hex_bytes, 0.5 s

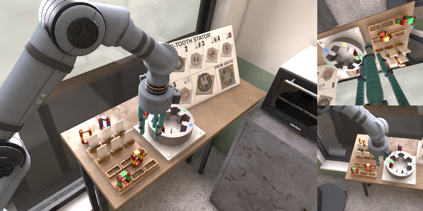R 9 601 533, -4 100 8, -38 6 -92, 44. Base. Camera 727, 4 67 74, 100 -6 0

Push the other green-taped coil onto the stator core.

7EBA897D586C74439BA72800800800
